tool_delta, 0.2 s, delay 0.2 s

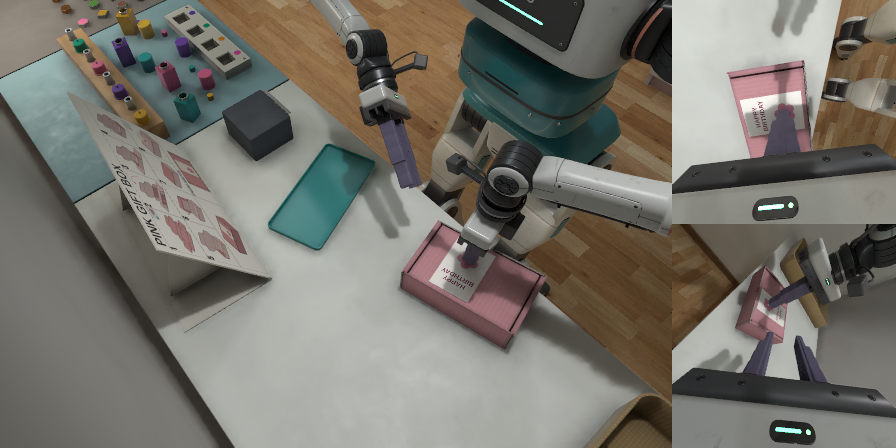R 97 745 579, 28 47 -84, -38 -74 -55, 39. L 204 824 465, -6 100 4, 58 0 82, 0. Base. Camera 910, -4 84 55, 100 5 0

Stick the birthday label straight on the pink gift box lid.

R500500500500500500500 L500519512500500500501 B500500500
